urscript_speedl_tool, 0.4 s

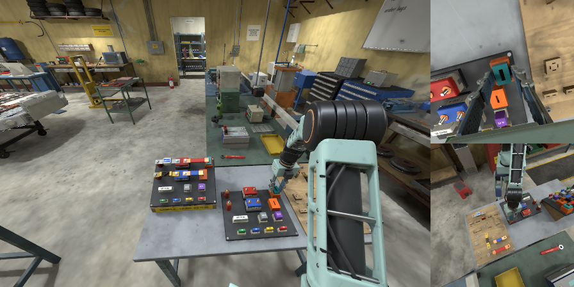R 320 632 468, 0 100 0, 100 0 6, 40. Base. Camera 691, 0 59 81, 100 0 0

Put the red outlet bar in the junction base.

speedl(in_tool([0.000, 0.000, -0.062, 0.00, 0.00, 0.00]), a=5)
rq_move(181)
set_base([0.000, 0.000, 0.000])
